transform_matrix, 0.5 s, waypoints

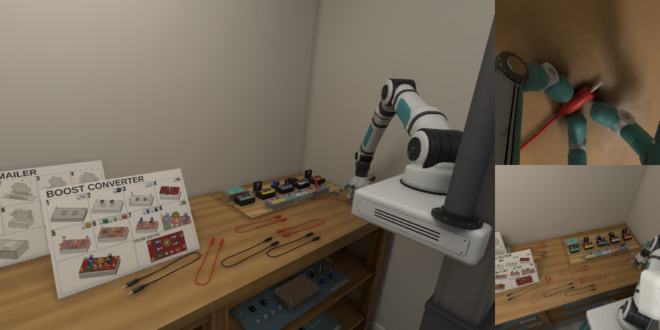R 484 -409 6, 0 -2 -100, -42 91 -2, 23, tips 0 -20 132, 113 -37 129, 12 16 132, -12 15 132, -113 -37 129. Base. Camera -198 864 570, 76 -59 -28, -60 -80 4
matrix: -0.907 -0.421 0.003 0.484 -0.421 0.907 -0.017 -0.409 0.004 -0.017 -1.000 0.006; gripper: 0.023; thumb: 0.000 -0.020 0.132; index: 0.113 -0.037 0.129; middle: 0.012 0.016 0.132; ring: -0.012 0.015 0.132; little: -0.113 -0.037 0.129
base: 0.000 0.000 0.000

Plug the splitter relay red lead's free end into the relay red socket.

matrix: -0.903 -0.430 0.005 0.484 -0.430 0.903 -0.010 -0.409 0.000 -0.011 -1.000 -0.002; gripper: 0.016; thumb: 0.000 -0.015 0.132; index: 0.112 -0.036 0.130; middle: 0.009 0.012 0.132; ring: -0.009 0.012 0.132; little: -0.114 -0.037 0.128
base: 0.000 0.001 0.000
